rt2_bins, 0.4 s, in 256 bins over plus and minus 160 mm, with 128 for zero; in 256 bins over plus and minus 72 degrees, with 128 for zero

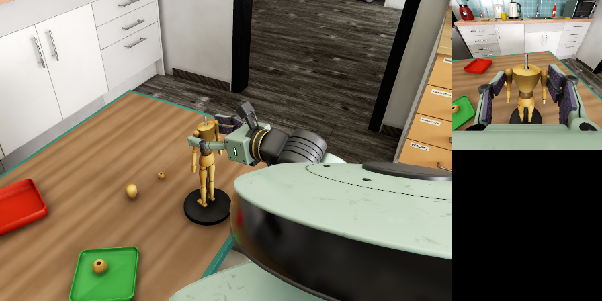R 669 0 244, 84 47 -28, 49 -87 0, 77. Base. Camera 2 191 741, 74 -26 -62, -32 -95 1

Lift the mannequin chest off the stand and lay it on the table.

0 129 128 155 128 128 128 112 128 128 128
